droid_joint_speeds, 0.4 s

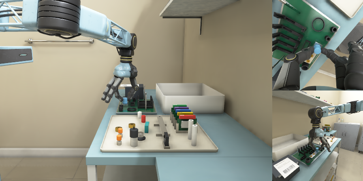R joints 27 90 81 106 89 -83 44, 643 242 60, -4 -2 -100, -83 -56 4, 18, tips 0 -22 176, 30 104 172, 0 19 177, -30 101 174. Torso joints 599. Camera 830 -856 321, -12 97 -20, 99 12 0

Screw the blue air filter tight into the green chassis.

[0.03, 0.05, 0.02, 0.00, -0.02, 0.02, 1.51, 0.98, 0.000, 0.000, 0.000, 0.000, -0.021, 0.009, 0.000, 0.000, 0.000, 0.000, 0.000, 0.000, 0.009]
